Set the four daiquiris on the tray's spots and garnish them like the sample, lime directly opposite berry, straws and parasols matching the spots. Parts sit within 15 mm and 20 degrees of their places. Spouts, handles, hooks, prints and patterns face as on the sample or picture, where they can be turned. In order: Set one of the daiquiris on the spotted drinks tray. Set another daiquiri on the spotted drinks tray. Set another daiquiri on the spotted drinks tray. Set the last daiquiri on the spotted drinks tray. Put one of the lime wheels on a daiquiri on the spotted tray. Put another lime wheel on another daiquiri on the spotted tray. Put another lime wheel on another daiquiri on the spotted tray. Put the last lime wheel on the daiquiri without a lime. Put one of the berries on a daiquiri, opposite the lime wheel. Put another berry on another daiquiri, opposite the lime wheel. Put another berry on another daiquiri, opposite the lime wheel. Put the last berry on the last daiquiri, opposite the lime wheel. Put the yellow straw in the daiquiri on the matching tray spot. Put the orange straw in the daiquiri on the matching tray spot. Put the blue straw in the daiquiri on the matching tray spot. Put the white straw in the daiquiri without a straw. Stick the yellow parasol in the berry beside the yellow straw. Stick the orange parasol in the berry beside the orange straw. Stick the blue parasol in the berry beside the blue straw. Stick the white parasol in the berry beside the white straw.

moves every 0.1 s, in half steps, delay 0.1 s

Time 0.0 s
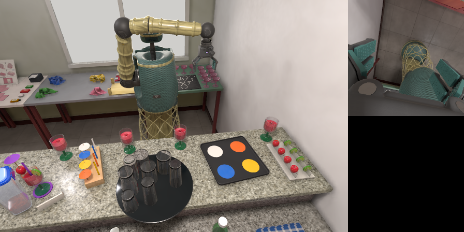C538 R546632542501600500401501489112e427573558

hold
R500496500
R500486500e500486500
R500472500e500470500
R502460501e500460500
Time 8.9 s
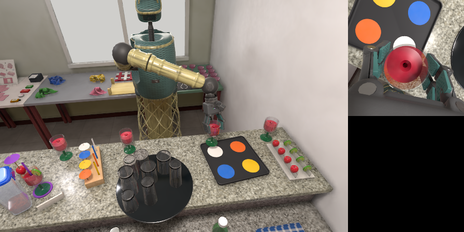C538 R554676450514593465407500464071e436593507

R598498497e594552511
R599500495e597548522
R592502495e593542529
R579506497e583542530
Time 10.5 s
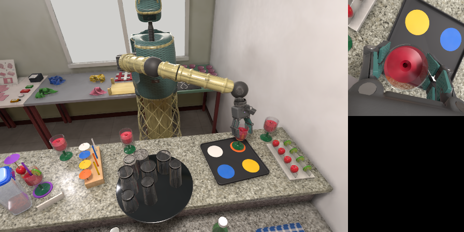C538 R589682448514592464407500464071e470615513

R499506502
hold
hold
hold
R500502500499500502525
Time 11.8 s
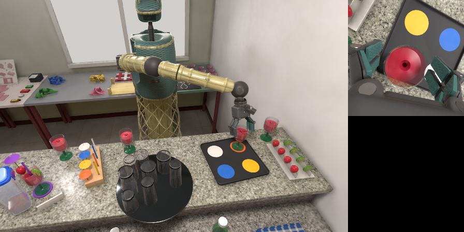C538 R589680448514592463407499464096e471614514

R453446500503504499500
R419454498506508499500
R398466498509512501500e405450472
R391476499509514501500e401462470
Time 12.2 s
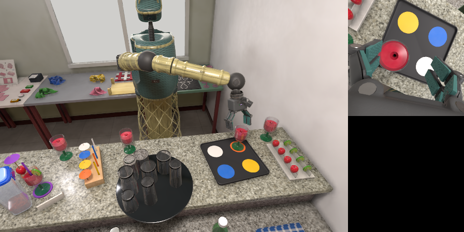C538 R580669448513593464406500467096e460604511

R391486499509514501500e402466473
R391488499511514502500e400468479
R391490499511514502500e404472484
R388492499511516502500e405476486
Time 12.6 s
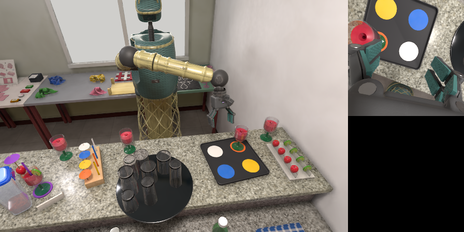C538 R556665448509595469403502477096e438596506

R388496499511516502500e403480490
R386498498511514502500e402484492
R389500498511514502500e404488495
R388500499511516502500e405490498
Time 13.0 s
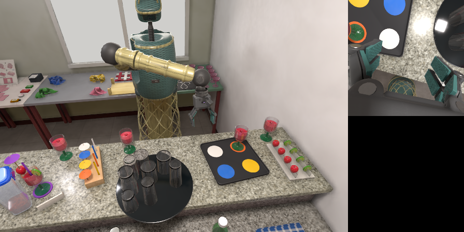C538 R532663448506596474401503488096e417591504

R388504499511516502500e406492501
R388506499511516502500e406496504
R388506499511514502500e409500507
R389506498511514502500e409500510
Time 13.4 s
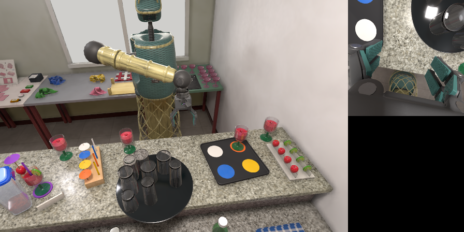C538 R507664448504598481400504500096e396589504

R391508499511516502500e411504511
R390508500511516502500e412504514
R390508500511514502500e414506518
R389506498509514501500e415508520
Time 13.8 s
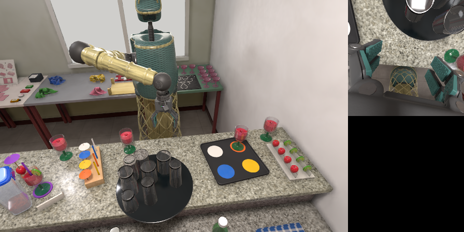C538 R483665448502599487401503511096e375589507

R389508498509516501500e415510523
R392506500511514502500e422510525
R391506499511514502500e422512527
R392508500509514501500e424514528
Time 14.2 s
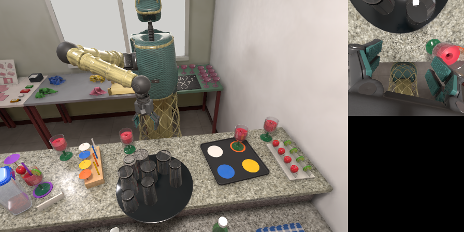C538 R458667447501600494402502522096e357592512

R401510500508512502500e431516528
R411512499506510501500e440516524
R437516499e457516516
R465518500502502501500
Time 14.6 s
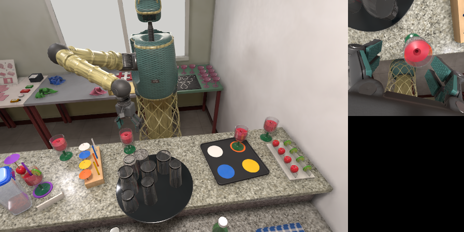C538 R436669448500600500405501531096e341595519

R486512501
hold
hold
hold
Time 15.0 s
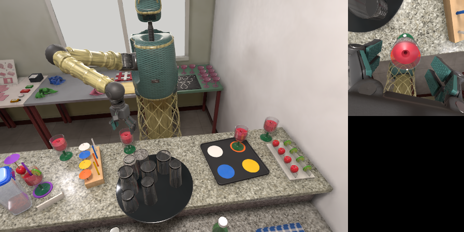C538 R431672447500600500405500532096e337597520

hold
R502514501
R502532501
R502548501
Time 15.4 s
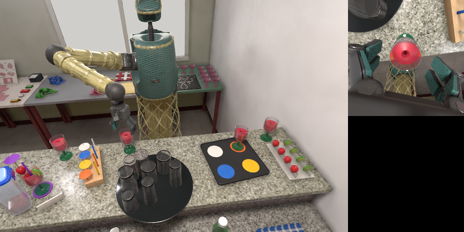C538 R431674448500600500405500532096e337597520

R502554501e500524488
R500548500e496524491
R500534500e500516493
R501518503
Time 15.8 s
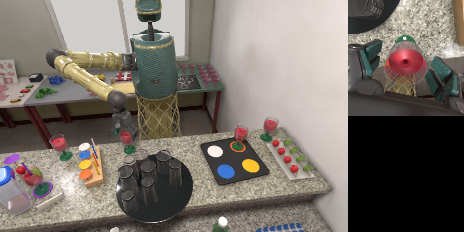C538 R431684447500600500405500532096e337601518

hold
hold
hold
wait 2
R500498500500500500468
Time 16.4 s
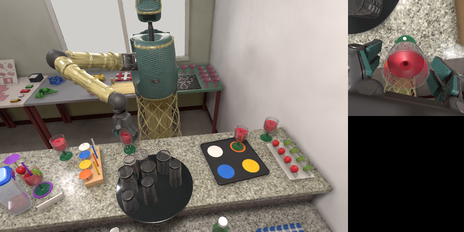C538 R431686448500600500405500532096e337602517

hold
R502500501
hold
hold
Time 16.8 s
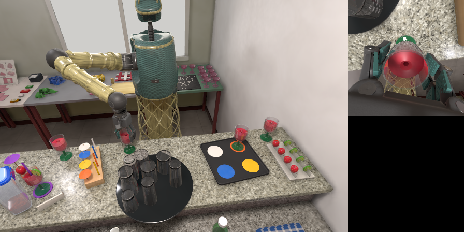C538 R431686448500600500405500532070e337602517

hold
R503494499500500500494
R503480499
R516464500
R542456500e529480492
R571464499499500502500e554482477
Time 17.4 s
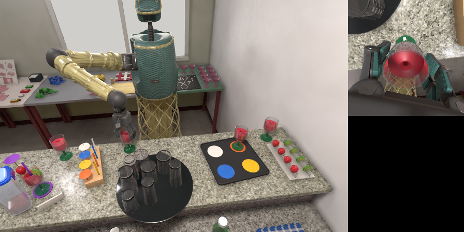C538 R432682447500600500405500532070e338600518

R594480496e571486468
R605490494e583490464
R606496495e587492464
R605498497e586496466
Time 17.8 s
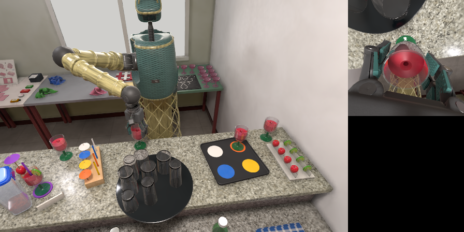C538 R451677446499600500405499532070e353597511

R605498497e586498471
R605500497e589502473
R606498495e592502477
R606498495e595504479
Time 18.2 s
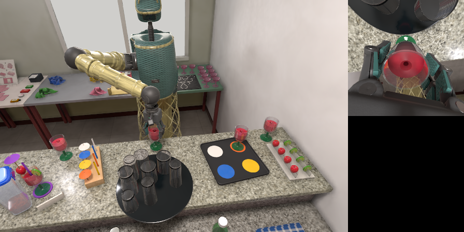C538 R474677445499600500405499532070e373596504

R605498497e593508482
R603500497e594510485
R604498495e595510490
R604498495e599514492
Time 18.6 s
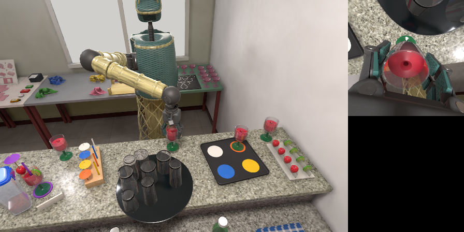C538 R497677444499600500405499532070e394598500

R604498495e599518495
R604498495e600518501
R604500495e603522504
R606500495e607526509
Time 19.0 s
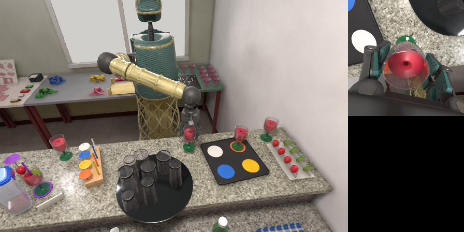C538 R521677442499600501405499532070e417602499

R606498495e608528515
R601500496e606532518
R591504497e601536519
R570508496
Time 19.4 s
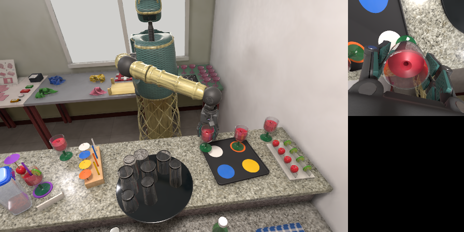C538 R544677441499600501405499532070e441609502

R546514498
R523510497
R507504497
hold
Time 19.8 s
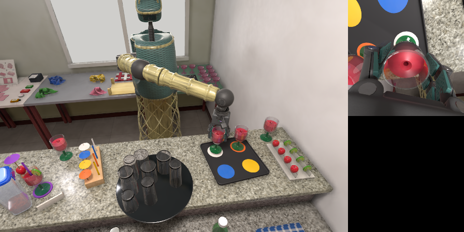C538 R555680440500600500405500532070e454615505

R497498501
hold
R497502501
R495512504
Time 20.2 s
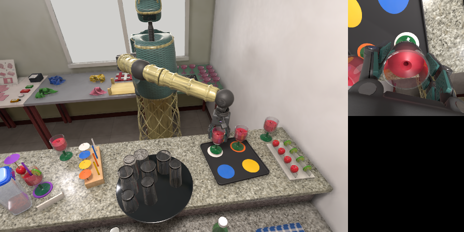C538 R555680440500600500405500532070e454615505

R495518504
R496516502
R499508502
R502502501
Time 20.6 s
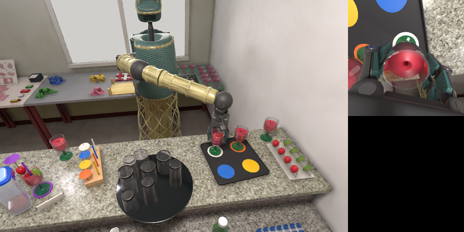C538 R554684441500600500405500532070e453615504

R502502501
hold
hold
R502504501500500500527
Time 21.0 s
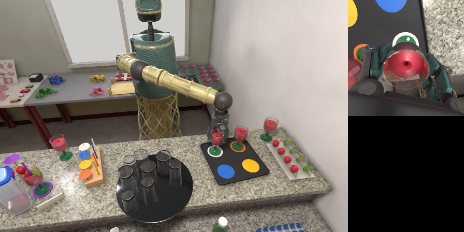C538 R554684441500600500405500532070e453615504

hold
hold
hold
R497488501
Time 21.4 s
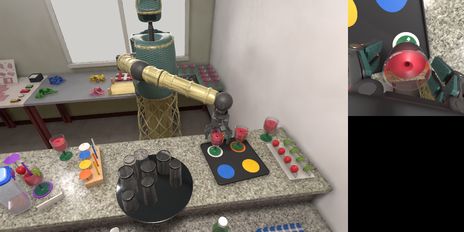C538 R555685441500600500405500532097e453616504

R497472501
R497458501e498486503
R494448501e496482502
R474450500500502500500
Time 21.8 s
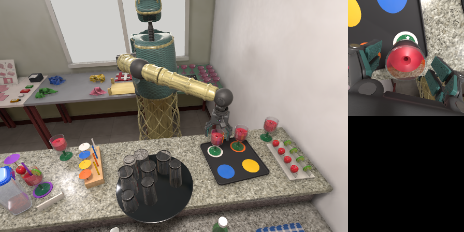C538 R554678441500600500405500532097e453613505

R443458498499504502500
R412472498499506502500e409456484
R394486496496508502500e394458482
R390496496495510504500e395460487
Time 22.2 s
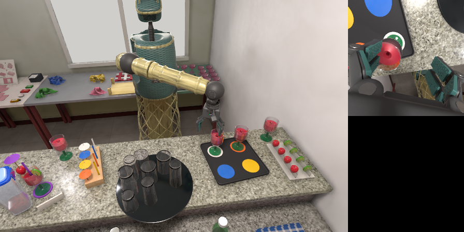C538 R540670441499600498406500535097e441605503

R393498498497510505500e401464493
R393498498497510505500e403466497
R393498498497510505500e405470503
R392498497497512505500e407472506
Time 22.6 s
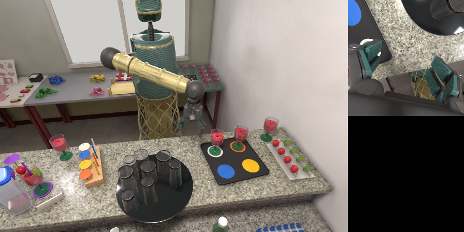C538 R516670440496600494409498542097e418596501

R392498497495512504500e410474508
R394500496495510504500e413476512
R393498498497510505500e415478516
R393498498497510505500e419482518
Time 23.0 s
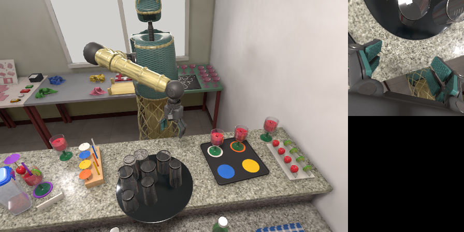C538 R492670440493599491413498550097e397590503

R393498498497512505500e419482521
R392498497497512505500e421484522
R394496496495510504500e422486525
R394498496495510504500e423490526
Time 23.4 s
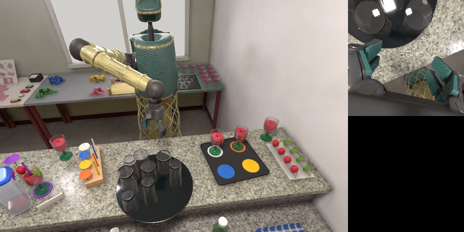C538 R468669439489599489418497557097e379586508

R396498497497512505500e427492528
R393498498497512505500e428494529
R395498499495510504500e427494531
R394498496494510506500e431496533
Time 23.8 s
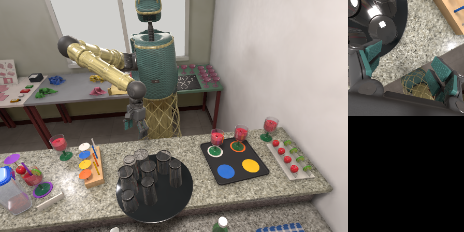C538 R445669439485598486423497564097e361585515

R393498498496510507500e432500534
R396498497497510505500e434502535
R394498496495512504500e433502536
R393498498495512504500e435506537
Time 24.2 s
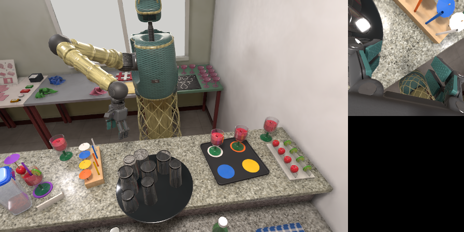C538 R421669438481597484428497570097e346584522

R393498498494512506500e438508537
R393498498494510506500e441508539
R396498497497510505500e444510538
R394498496497510505500e444514538
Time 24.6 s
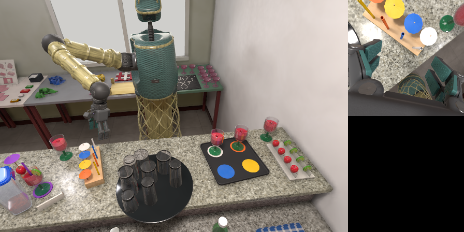C538 R397669438477596482434498575097e331586531

R394498496494512506500e445514539
R393498498494512506500e447516540
R395496499495510504500e452516541
R395498499495510504500e453518539
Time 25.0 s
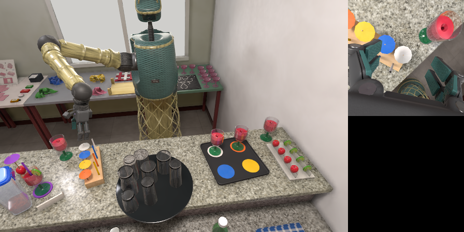C538 R373669437472594481441499581097e319590540

R396498497494512506500e456520537
R401500498497510505500e460522534
R408504497498506503500e462524531
R428508498498504503500e471520524
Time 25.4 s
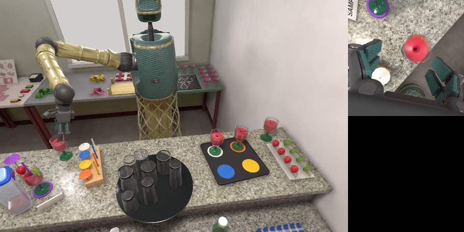C538 R350669437468593480447500585097e308595549

R452512499
R477512500
hold
R502500501
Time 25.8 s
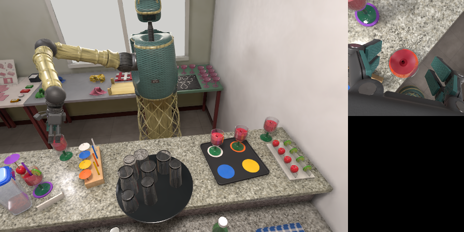C538 R340672437467592480448500585097e304598553

hold
hold
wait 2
R506498501
hold
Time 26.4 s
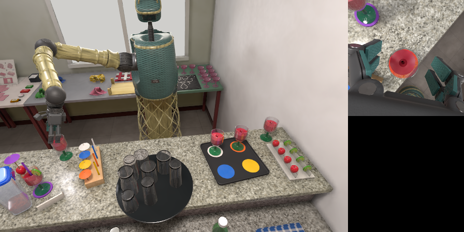C538 R340672437467592480448500586097e304598553

hold
R502498501
hold
R502500501
R499512502
R499528502
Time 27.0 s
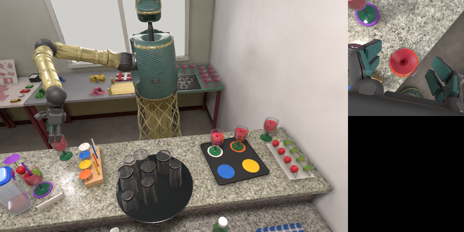C538 R341672437467592480448500585097e304598552

R499544502
R500554500e494524491
R500546500e495520492
R502534501e499510494
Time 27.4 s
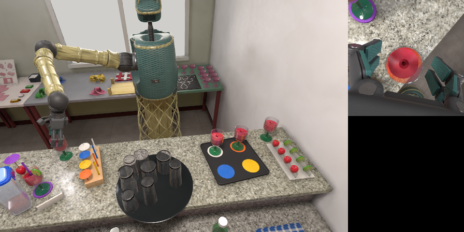C538 R341681437467592480448500586097e303601551

R503514502
R503502502
hold
hold
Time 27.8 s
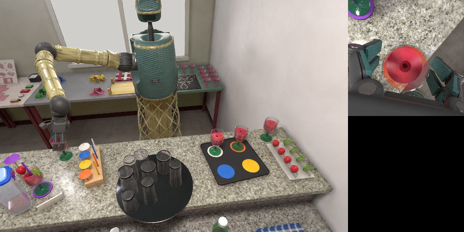C538 R341685437467592480448500586097e303602550

R500500500500500500467
hold
hold
hold
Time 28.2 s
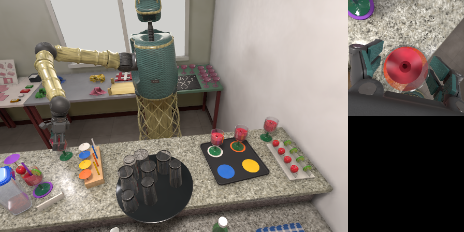C538 R340685437467592480448500586084e303602550

hold
hold
R502496501
R502484501
R502464501
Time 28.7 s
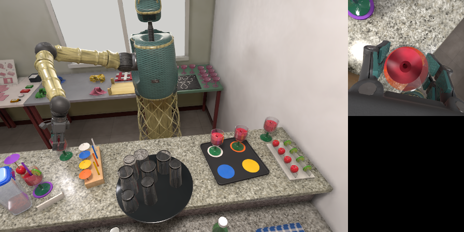C538 R340685437467592480448500586071e303602550

R503438502
R506416501e502478513
R514402499e508472510
R527400498500498500500e517464503
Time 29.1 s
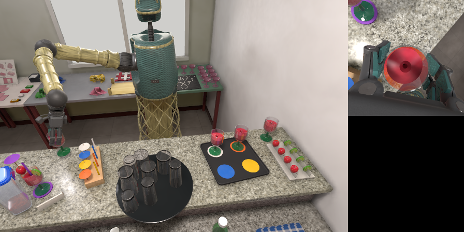C538 R341674437467592480448500585071e303599552

R553414495500492500500e528462493
R576428490500488500500e537460483
R593448486499482502500e542464474
R602464487499478502500e543470472
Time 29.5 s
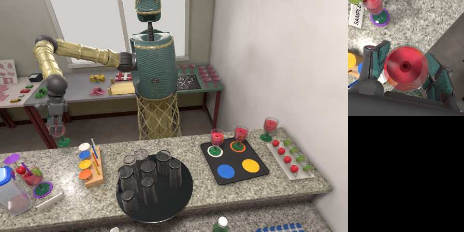C538 R351655436469592478444500583071e309591551

R603472488500476500500e544474471
R602472487501476498500e544476471
R602474487501476498500e545476469
R604474487498476499500e548478468
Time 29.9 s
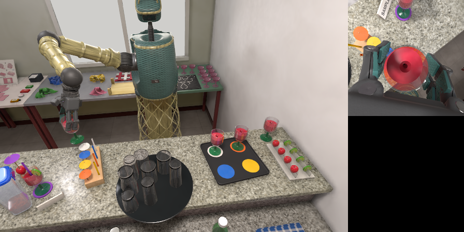C538 R373648432472592473430500572071e319584544

R606472488498476499500e549478469
R603472488500476500500e551482470
R603472488500476500500e554482470
R603474488498476499500e554484470
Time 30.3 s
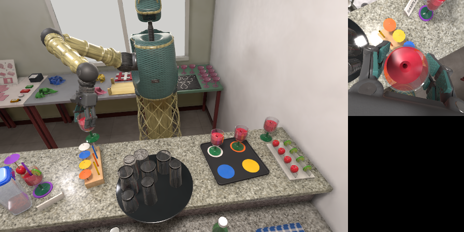C538 R396643429478592469418500558071e330579537

R603474486498476499500e556484471
R604474487500476500500e558488470
R603478488500476500500e559490468
R606482488498476499500e559492468
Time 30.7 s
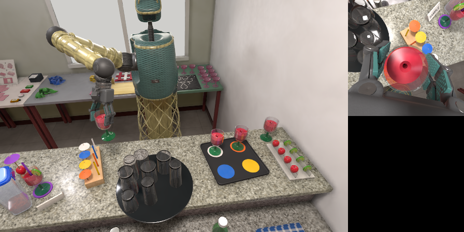C538 R418637425484592465409500542071e343576530

R606486488498476499500e561496469
R603492488500476500500e564500469
R604498487501476498500e565504467
R604502487499476497500e565508467
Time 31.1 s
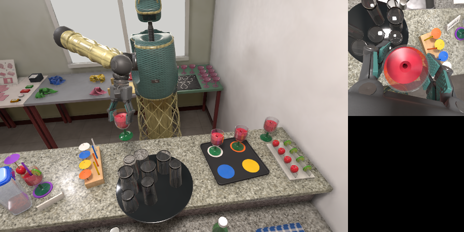C538 R442635422490592463403500524071e357575523

R604510487498476499500e565512467
R603516488498476499500e565516467
R603522488498476499500e565520467
R602526487500476500500e567524468
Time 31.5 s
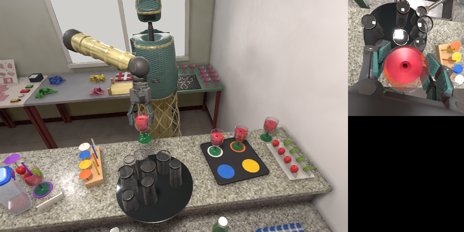C538 R465637419498592462400500506071e372578515

R602530487500476500500e568526469
R599536488498476499500e565530470
R596538489498476499500e564534471
R596540489498476499500e568538474
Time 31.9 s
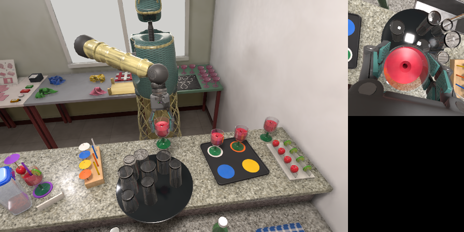C538 R487644416504592462401500488071e387584508

R596540489498476499500e570540475
R596540489498476499500e571542476
R596540489500476500500e574544479
R596540489500476500500e576548483
